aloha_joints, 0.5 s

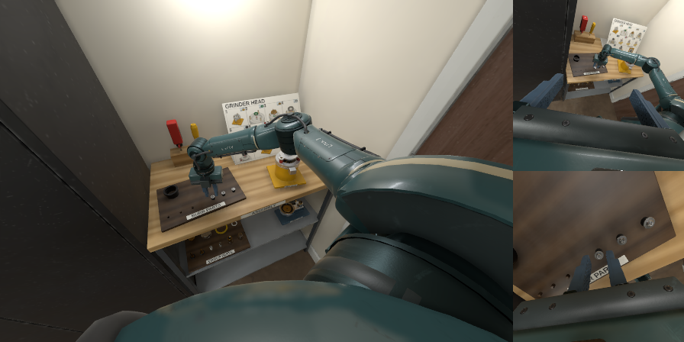R joints 80 28 -103 66 -91 71 73, 558 -191 49, 0 0 -100, -55 -83 0, 26. L joints 115 64 -41 120 -59 91 44, 295 182 587, 54 -59 -60, -60 -77 21, 110. Torso joints 486. Base. Head -38 42. Camera 95 -52 570, 58 -46 -67, -62 -78 0
[2.010, 1.123, -0.723, 2.102, -1.038, 1.590, 0.766, 1.00, 1.398, 0.483, -1.795, 1.158, -1.595, 1.235, 1.281, 0.24, 0.486, 0.000, 0.000, 0.000, -0.669, 0.732]

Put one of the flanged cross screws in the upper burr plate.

[2.010, 1.124, -0.723, 2.102, -1.038, 1.590, 0.765, 1.00, 1.373, 0.470, -1.799, 1.131, -1.603, 1.211, 1.271, 0.24, 0.486, 0.000, 0.000, 0.001, -0.669, 0.732]
